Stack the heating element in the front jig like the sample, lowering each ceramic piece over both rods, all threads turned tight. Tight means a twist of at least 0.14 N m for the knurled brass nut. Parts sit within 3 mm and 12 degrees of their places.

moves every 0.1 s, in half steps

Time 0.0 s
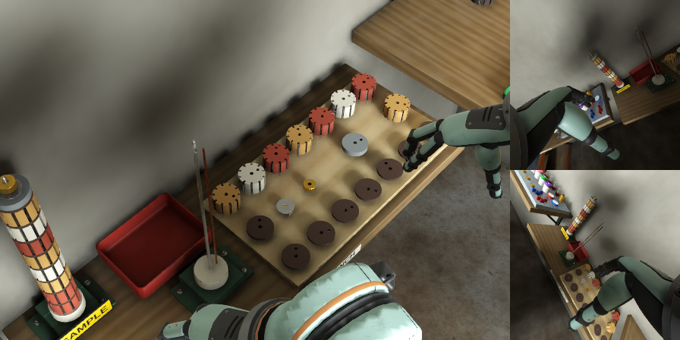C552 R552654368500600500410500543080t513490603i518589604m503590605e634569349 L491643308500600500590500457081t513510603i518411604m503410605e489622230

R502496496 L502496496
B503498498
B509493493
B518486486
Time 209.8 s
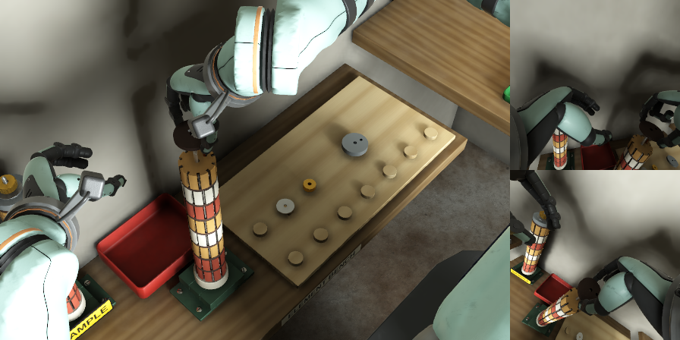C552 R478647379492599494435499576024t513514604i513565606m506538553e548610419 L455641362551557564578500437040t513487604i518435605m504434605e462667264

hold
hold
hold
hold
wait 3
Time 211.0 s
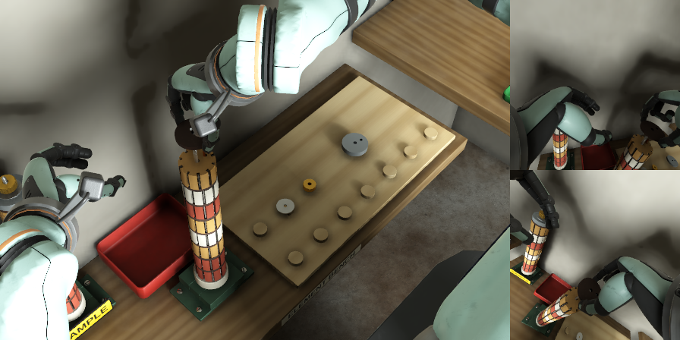C552 R478647380491599493435499576024t512514604i513564605m506538553e548610420 L455641361551557564578500437040t513487604i518435605m504434605e462667264

R502498498502502500500
R502502498504506499500
R502506498
R504508499502502498500
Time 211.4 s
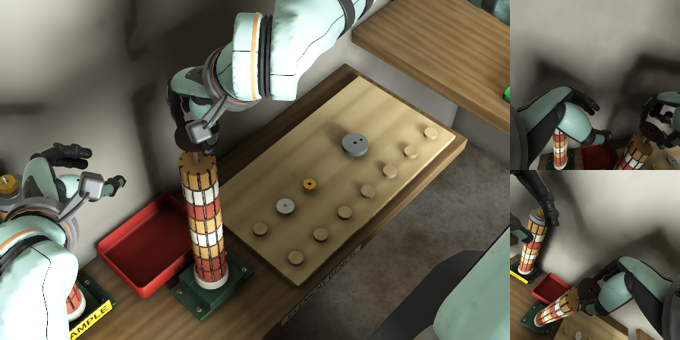C552 R478648380492600496437498577024t512514604i513564605m506538553e547609419 L455641361551557564578500437040t513487604i518435605m504434605e462667264

R504508499
R504508499
R504508501
hold
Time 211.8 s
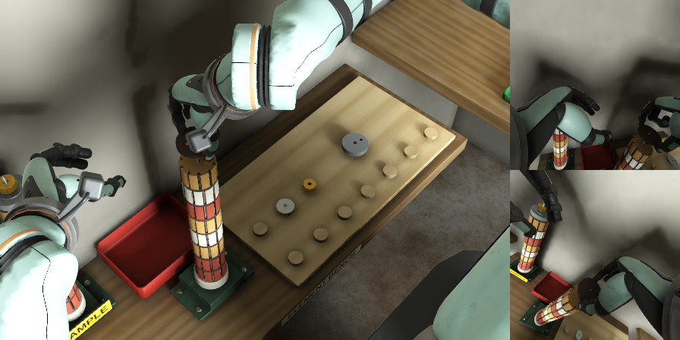C552 R478651379493600496437498578024t512514604i513564605m506538553e547610419 L455641361551557564578500437040t513487604i518435605m504434605e462667264

hold
R504500499
R504510501
R502522500
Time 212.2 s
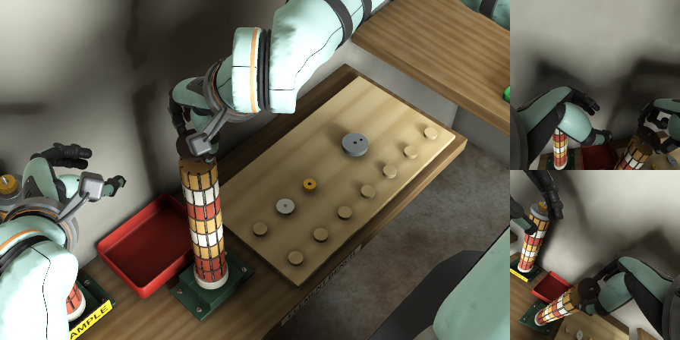C552 R478652380493600496437498578024t512514604i513564605m506538553e547611419 L455641361551557564578500437040t513487604i518435605m504434605e462667264

R502524500
R504520501
R504518499
R504514499
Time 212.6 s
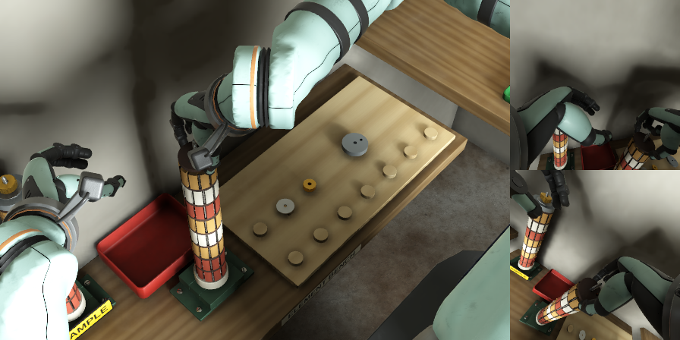C552 R478658379493600496437498578024t512514604i513564605m506538553e547615419 L455641361551557564578500437040t513487604i518435605m504434605e462667264

R504506501
hold
hold
hold
R502502500t500509499i501491499
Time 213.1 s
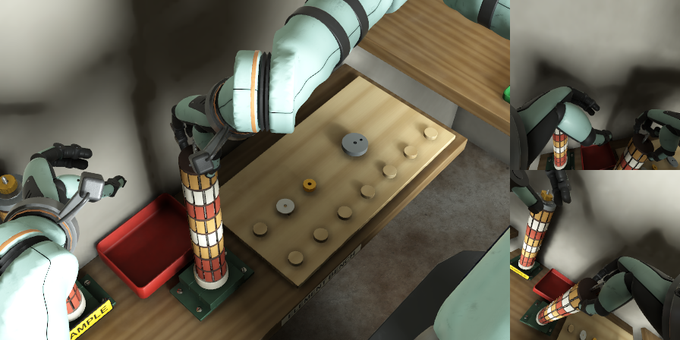C552 R478659379493600496437498578024t512514604i513564605m506538553e547615419 L455641361551557564578500437040t513487604i518435605m504434605e462667264

Rt500501500i500499500
Rt500499500i500501500
R508500503t500499500i500502500
R522498515t500498500i500502500
